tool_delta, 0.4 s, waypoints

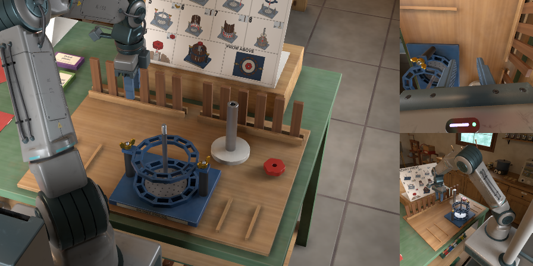R -161 976 1285, 0 100 -1, 22 1 98, 37. Base. Camera 1186, 0 66 75, 100 -1 0

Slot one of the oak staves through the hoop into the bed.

R525657512499500511497 B500500500
